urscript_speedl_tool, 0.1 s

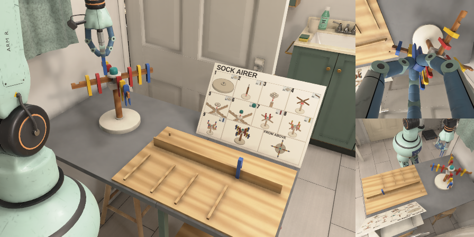R -253 352 937, -1 100 3, -29 -3 96, 6, tips 0 -8 145, 12 5 146, -11 5 146. Base. Camera 1540, 0 55 83, 100 0 0

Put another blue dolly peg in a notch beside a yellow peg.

speedl(in_tool([0.183, 0.164, 0.074, -0.04, 0.04, -0.42]), a=5)
rq_move(255)
set_thumb([0.000, 0.000, 0.000])
set_index([-0.010, 0.004, -0.008])
set_middle([0.000, 0.000, 0.000])
set_base([0.000, 0.000, 0.00])
